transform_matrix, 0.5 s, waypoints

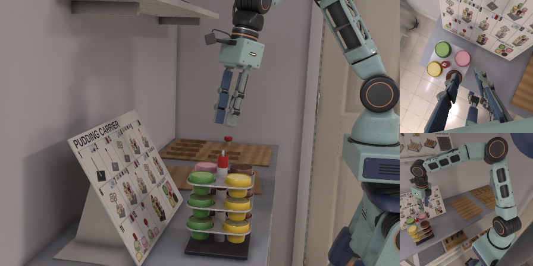R 450 322 293, 18 14 -97, 62 -78 0, 38. Base. Camera 368 1407 474, 13 -97 -20, -99 -14 3
matrix: 0.763 0.622 0.178 0.450 0.606 -0.783 0.140 0.322 0.227 0.001 -0.974 0.293; gripper: 0.038
base: 0.000 0.000 0.000

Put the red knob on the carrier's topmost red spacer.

matrix: 0.904 0.361 0.228 0.461 0.351 -0.933 0.083 0.131 0.242 0.005 -0.970 0.254; gripper: 0.053
